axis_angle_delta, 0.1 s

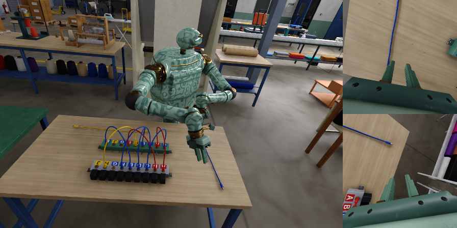R 589 -341 232, 46 3 -89, 89 -7 46, 28. L 325 -50 124, 10 -3 -99, -55 -84 -3, 28. Base. Camera 899 -876 870, -59 58 -56, 65 75 9

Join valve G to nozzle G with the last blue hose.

right position: 0.0 -0.1 0.0; rotation: 0.75 -0.64 -0.18 0.2
left position: 0.0 -0.1 0.0; rotation: 0.87 -0.50 0.02 0.1
base: 1.2 1.5 2.0
